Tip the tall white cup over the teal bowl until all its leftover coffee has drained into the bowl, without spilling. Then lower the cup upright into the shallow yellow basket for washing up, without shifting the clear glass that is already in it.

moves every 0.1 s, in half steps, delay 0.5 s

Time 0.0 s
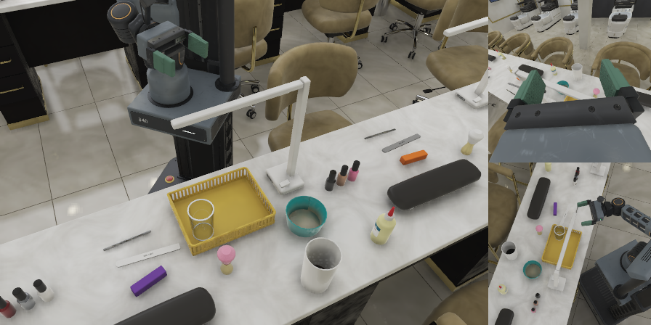C547 R477613429580510440441494420094e444589541

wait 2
R500498500
Re501512503
Re500520504
Re500524504
Re500526504
Re500530504
Re500534504
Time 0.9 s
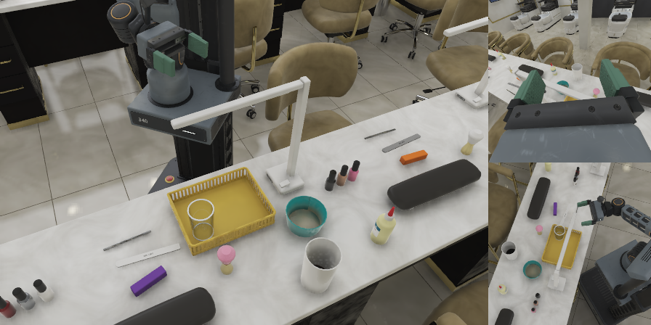C547 R477613429580510440440494420094e444589541

Re500538504
Re500540504
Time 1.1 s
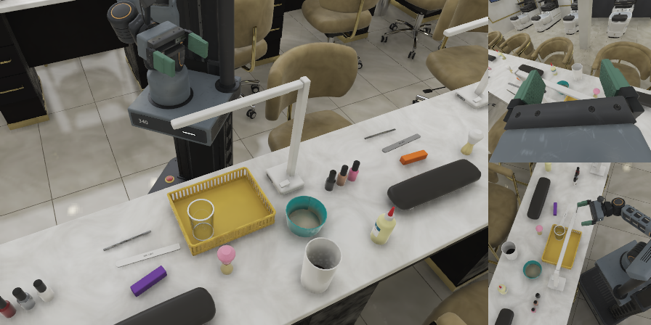C547 R477613429580510440440494420094e444591542

R500498500e501542503
Re499542502
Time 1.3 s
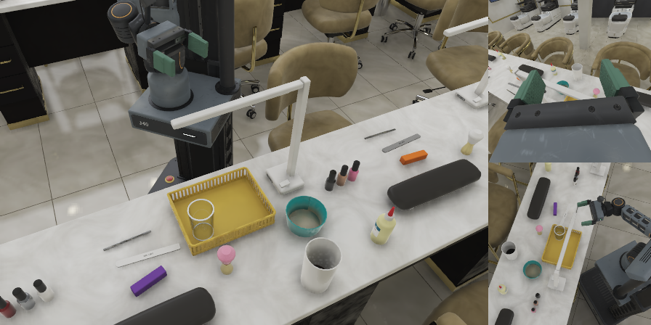C547 R477613429580510440441494420094e444594542

Re500542500
Re500542500
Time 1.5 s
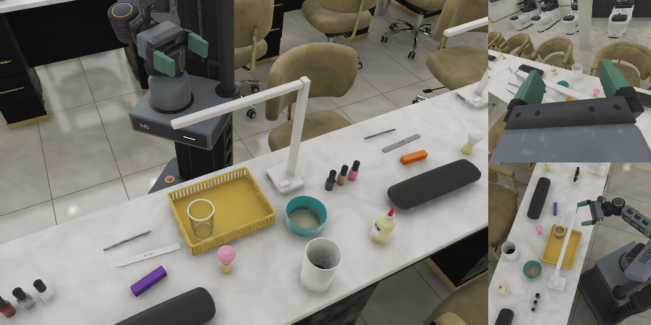C547 R477613429580510440441494420094e444597543

Re501542498
Re500542496
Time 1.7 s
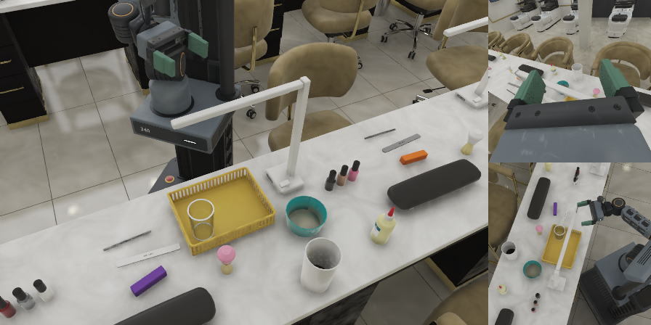C547 R477613429580510440441494420094e444602543

Re500542496
R499500497e501542494
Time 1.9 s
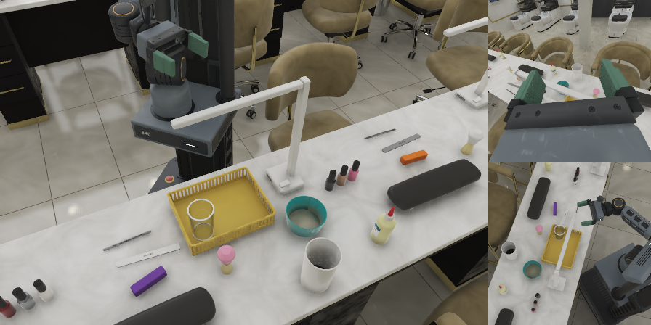C547 R477613429580510440441494420094e444606543

Re499542493
Re499542493
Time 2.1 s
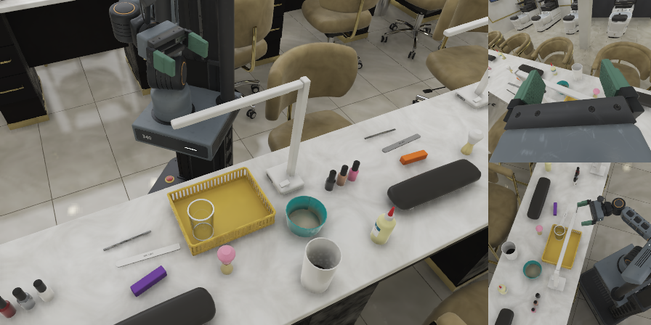C547 R477613430580510440441494420094e444611543

Re501538494
Re501532494
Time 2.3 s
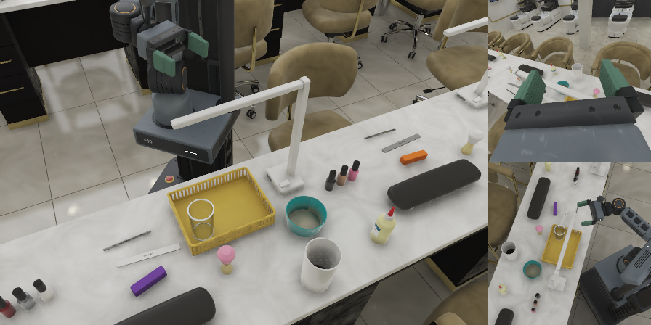C547 R477613430580510440441494420094e444615543

Re500526496
Re500522496
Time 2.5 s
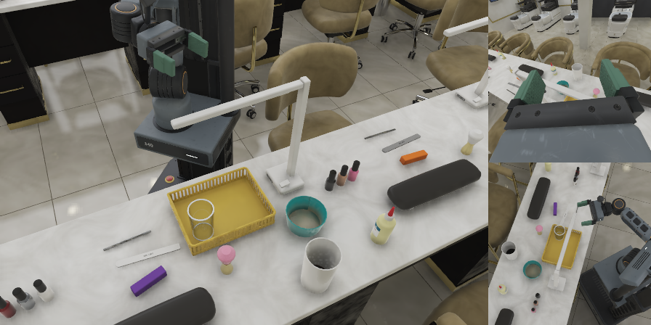C547 R477613429580510440441494420094e444620543

R500502500
Re499512497
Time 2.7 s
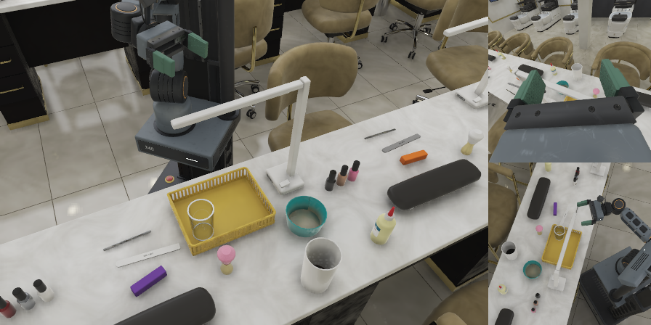C547 R477613429580510440440494420094e444624542

hold
hold
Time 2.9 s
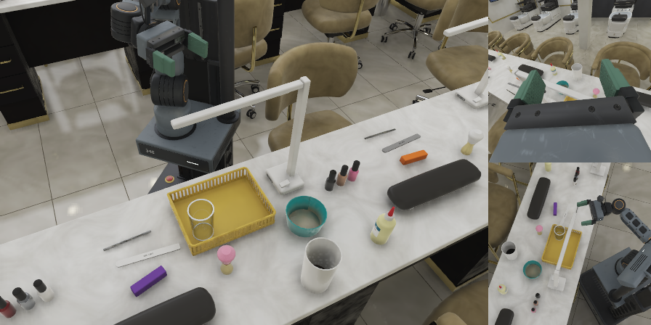C547 R477613429580510440440494420094e444628541

hold
hold
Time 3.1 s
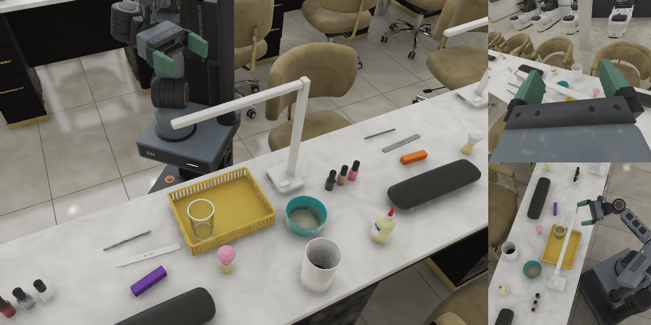C547 R477613429580510440440494420094e444630540

hold
R496502490
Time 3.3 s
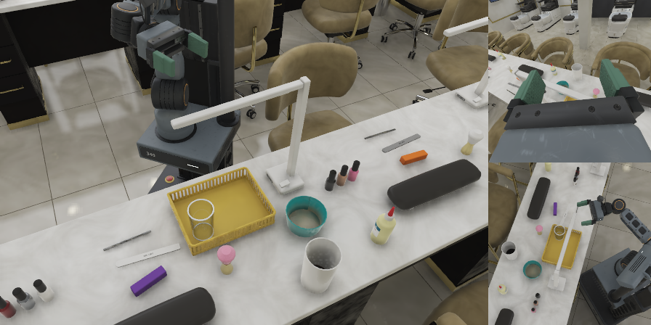C547 R477613429580510440440494420094e444631540

R490504476
R484510456501502503500
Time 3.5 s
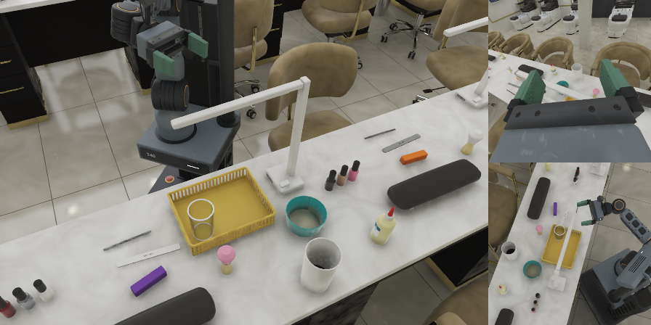C547 R477613429580510440441494420094e444632540

R476514440
R466524420503504503500
R460534409503504503500
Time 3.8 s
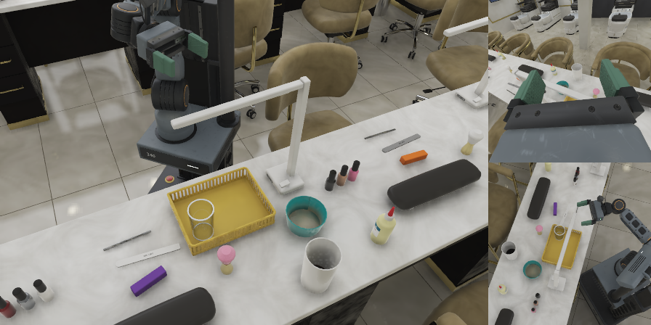C547 R477613429580510440440494420094e444631540

R461542407
R463550408501502503500
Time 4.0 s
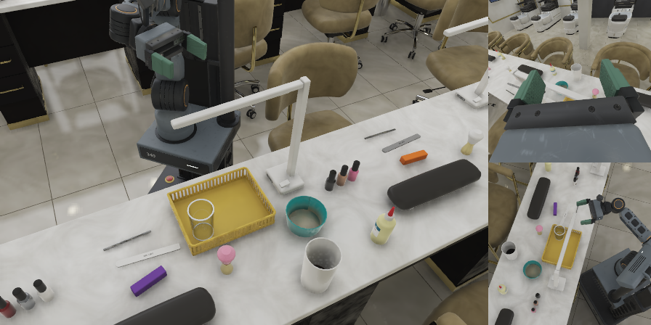C547 R476613427580510440441494420094e444631538

R466562412501502503500
R472570418501502503500
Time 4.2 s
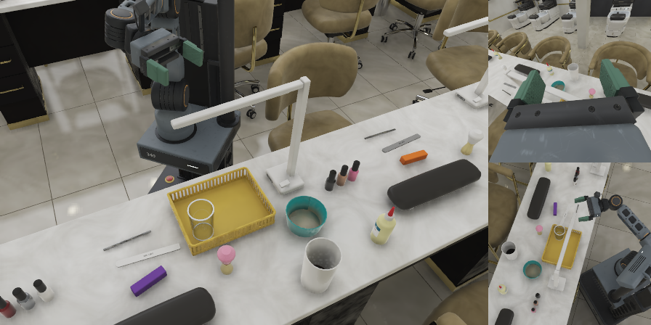C547 R474615421579511440440494420094e443630532

R483580428501500503500
R497586436
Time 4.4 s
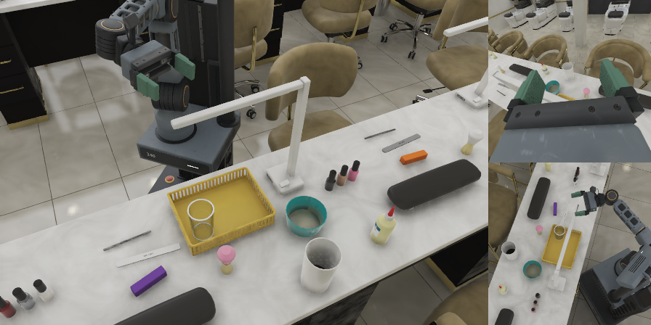C547 R469618411578513439439494421094e443629524

R513594449
R531598463500498500500
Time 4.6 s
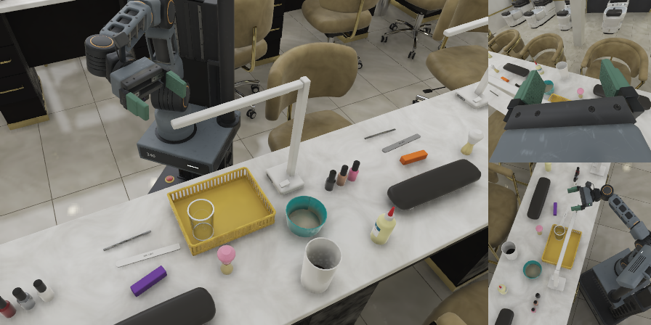C547 R465623402578514438439494421094e441629514

R548596479502498501500
R559592490504498502500
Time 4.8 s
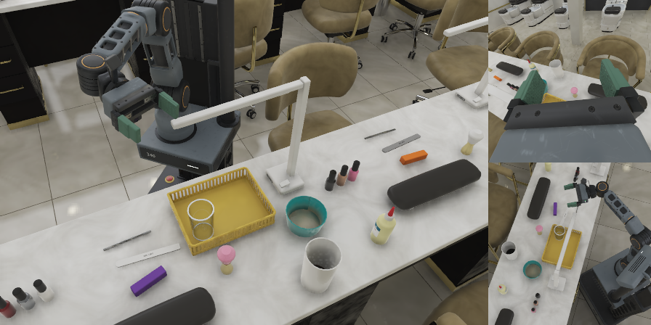C547 R462631393577515438438494421094e439631506

R566588504504498502500
R571584513506500502500
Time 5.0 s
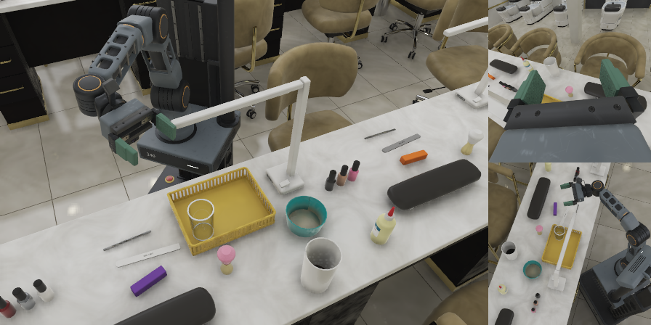C547 R461640385577516439439493421094e438632499

R574580521505500504500
R579576525507498505500
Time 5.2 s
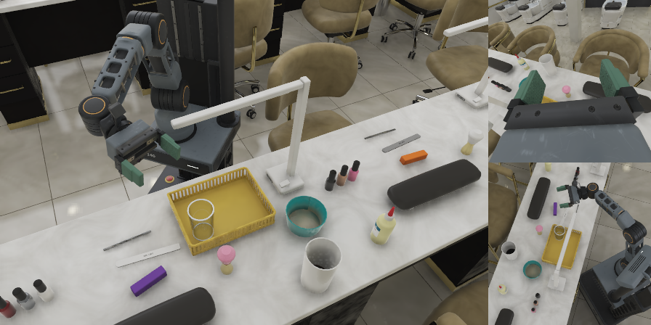C547 R464650381578516439439493421094e438634495

R581574524507498505500
R585570521508498506500
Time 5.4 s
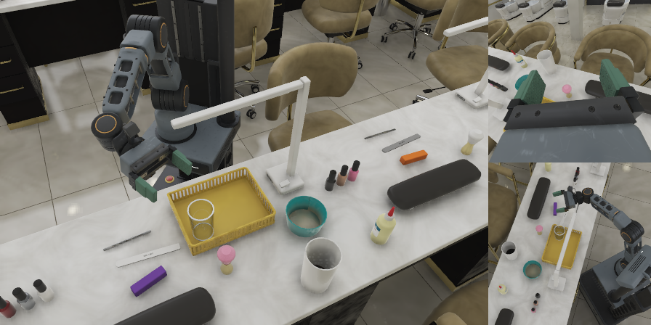C547 R471660380578517440440494420094e439635492

R587564515508498508500
R591562506507498505500
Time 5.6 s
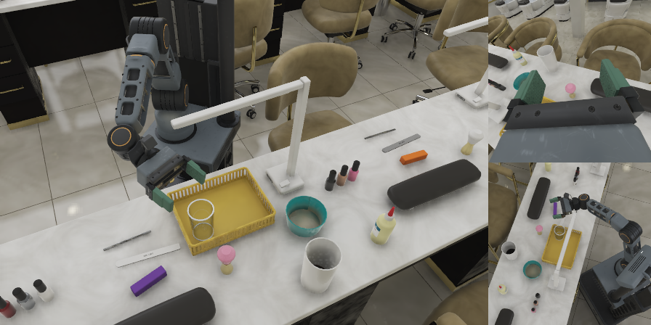C547 R478669381578518440440495420094e441635491

R596558495505498504500
R596554484505498504500
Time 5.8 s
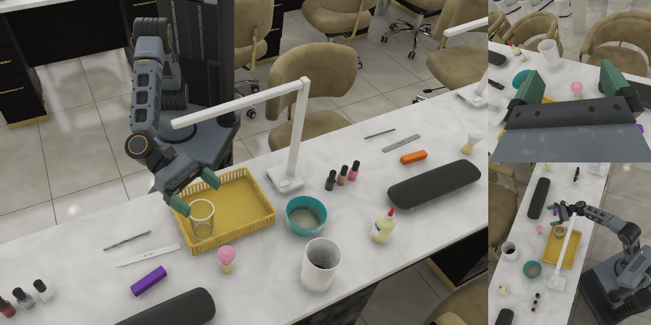C547 R486677383578521441441495420094e444635491

R594550477506498502500
R592546474504496500500
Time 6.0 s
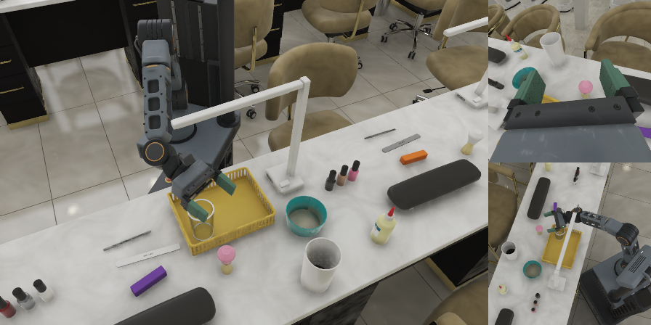C547 R496685385578524442441497419094e446636489

R581540474
R565532475502498501500
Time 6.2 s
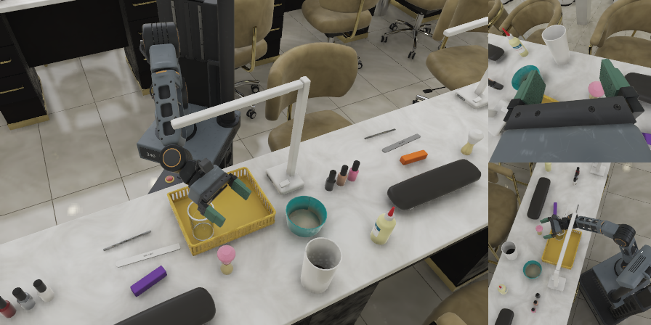C547 R505692386578527443442497419094e450637486

R544522479
R524512484
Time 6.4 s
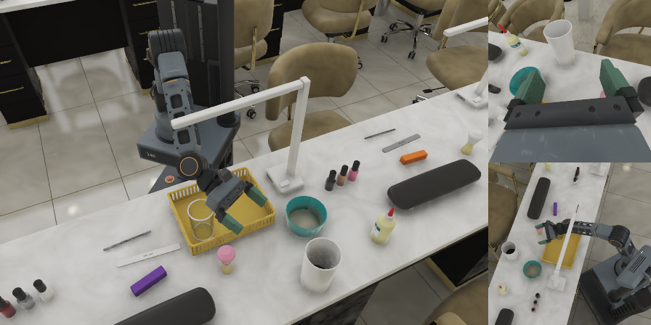C547 R516698384578529444442498418094e455641482

R510504491
hold
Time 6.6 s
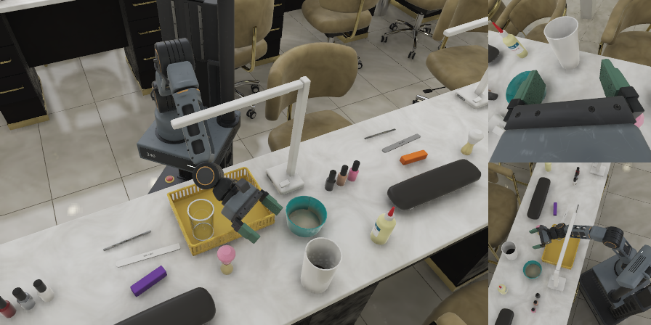C547 R526703382578530446444499417094e460645477

hold
hold
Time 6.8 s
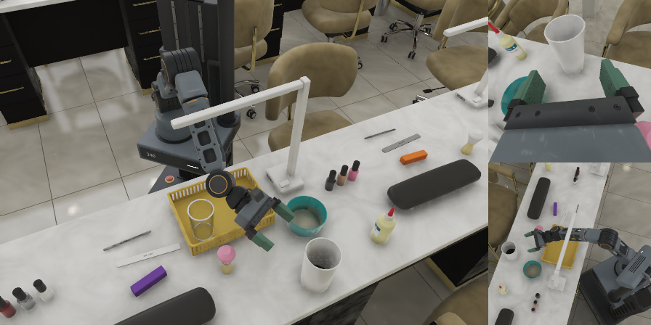C547 R533707379579531447444500417094e464649473

hold
R507506494
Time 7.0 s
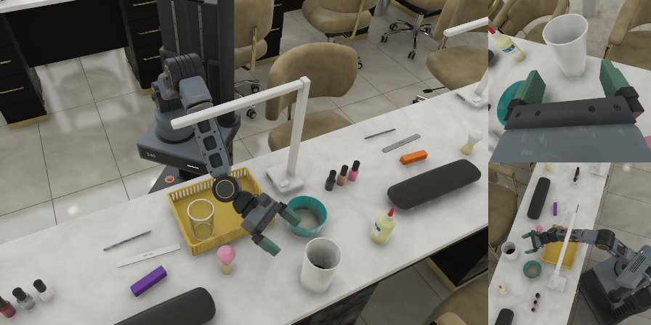C547 R536708377579532447444500417094e466652471

R518512488
R535524478
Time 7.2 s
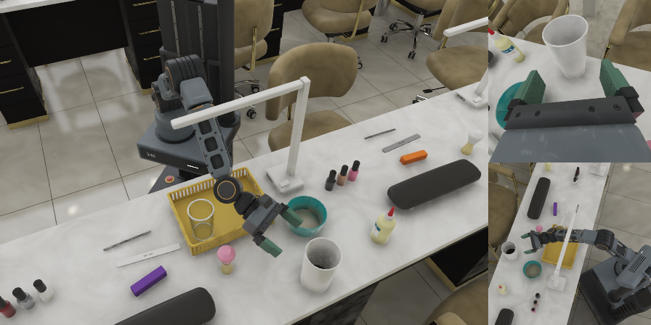C547 R537708377579531447444500417094e466652470

R549532471
R558540466
R559538464
R551532467
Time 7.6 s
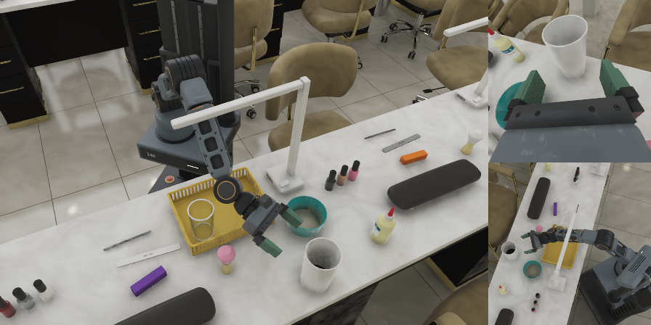C547 R537708376579531447444500417094e466653470

R540526473
R528518479
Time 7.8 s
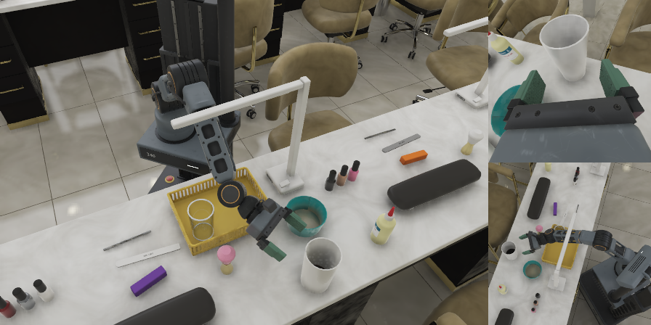C547 R540711374579531447444500417094e468656468

R521512487
R511506494
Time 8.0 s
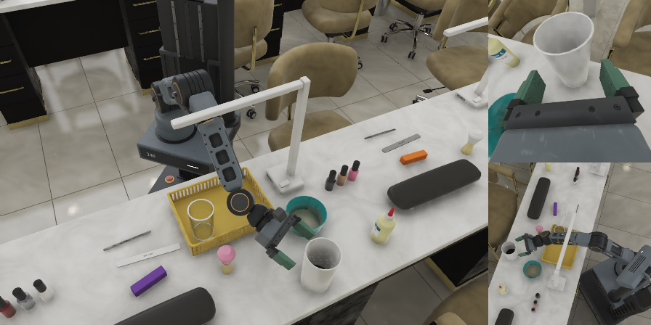C547 R547715371579531447444500417094e472662464

hold
hold
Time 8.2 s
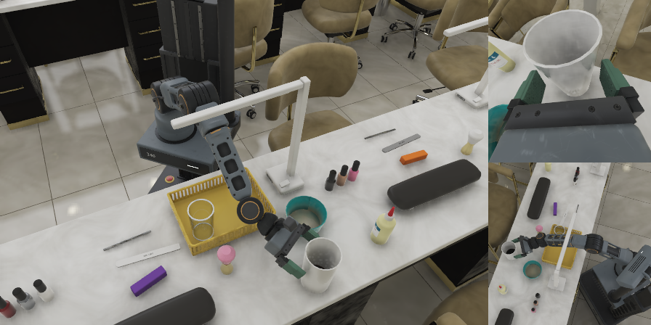C547 R552719367579531447444500417094e475669461

R498500499500500500460
R498500499500500500460
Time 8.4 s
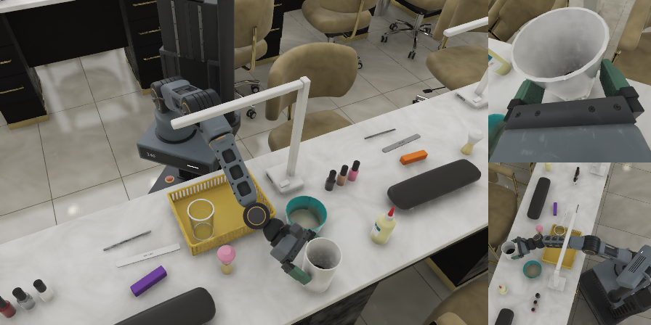C547 R556721365579531447444500417094e477674459

R498500499500500500460
hold
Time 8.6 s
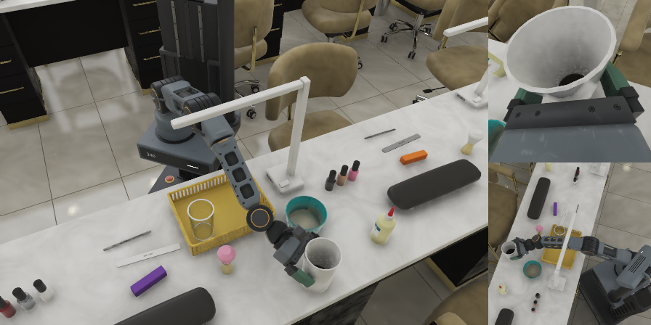C547 R557722364579531447444500417094e478676459

R500500500500500500460
R500500500500500500490
R500500500500500500490
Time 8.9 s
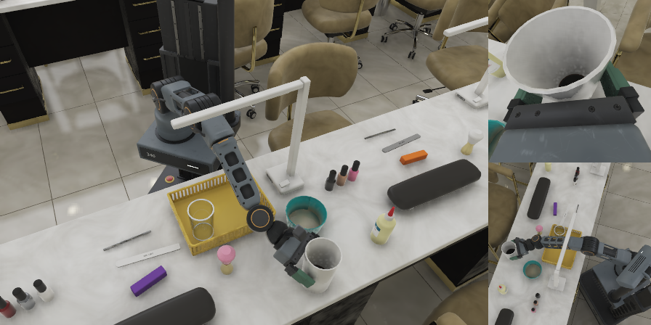C547 R557722364579531447444500417094e478676459

R500500500500500500490
hold
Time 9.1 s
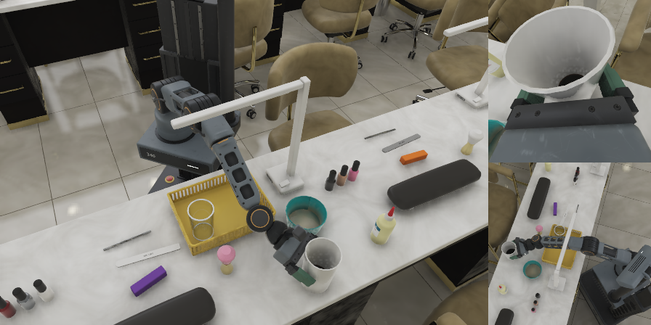C547 R557722364579531447444500417084e478676459

hold
hold
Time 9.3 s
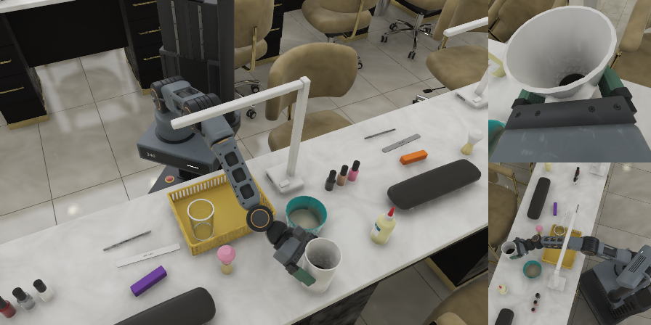C547 R557722364579531447444500417084e478676459

hold
hold
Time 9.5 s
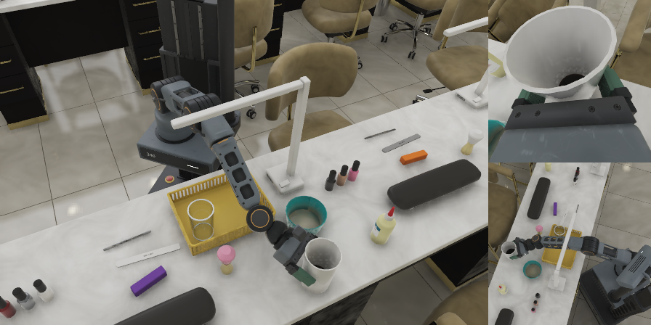C547 R557722364579531447444500417084e478676459

R500492500
R499482502500498500500
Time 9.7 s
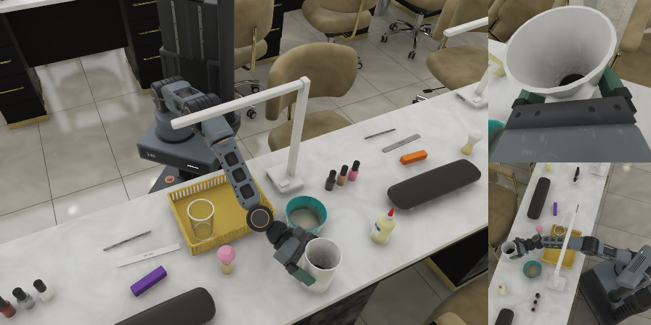C547 R557722364579531447444500417084e478676459

R498464510497494501500
R494454519494492504500
R490458533489490511500
R488470543483490514500
